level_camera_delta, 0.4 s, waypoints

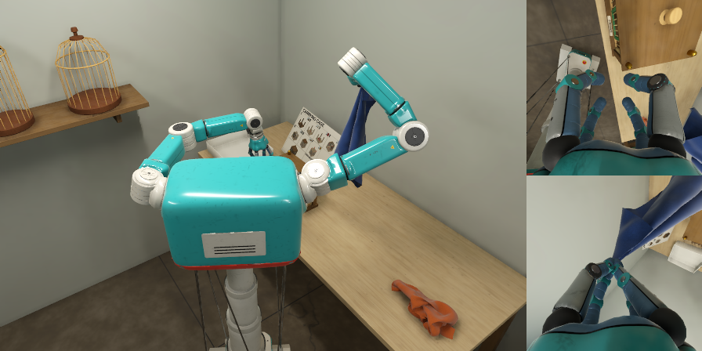R 346 570 1346, 39 57 72, -92 14 38, 0, tips 0 -6 125, 3 0 126, 0 8 124, -7 0 125. L -27 972 1453, 15 98 10, 32 -14 94, 38, tips 0 26 123, 26 0 123, 0 -26 123, -26 0 123. Base. Camera 1353, -1 59 81, 100 2 0

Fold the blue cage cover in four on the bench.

R501500500500500500499t500528479i461500469m500467473r534500471 L500500500500500500499t500500500i500500500m500500500r500500500 B501501490
